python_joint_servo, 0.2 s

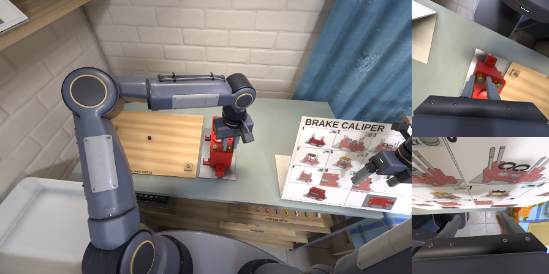R joints -32 18 -69 97 1 65 -42, 383 -420 967, 0 1 -100, 12 -99 -1, 92. L joints 1 44 54 92 -48 82 -92, 428 12 964, 0 0 -100, -39 92 0, 25. Torso joints 452. Base. Head 12 50. Camera 48 15 1461, 62 13 -77, 20 -98 0
right.servo_j([-0.559, 0.316, -1.213, 1.692, 0.017, 1.133, -0.737])
right.gripper.move(0.092)
left.servo_j([0.026, 0.759, 0.935, 1.608, -0.830, 1.434, -1.610])
left.gripper.move(0.025)
torso.move(0.452)
base.move(0.000, 0.000, 0.000)
head.move(0.203, 0.878)

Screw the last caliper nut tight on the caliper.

right.servo_j([-0.557, 0.317, -1.212, 1.692, 0.018, 1.131, -0.738])
left.servo_j([-0.038, 0.714, 0.823, 1.605, -0.761, 1.388, -1.123])
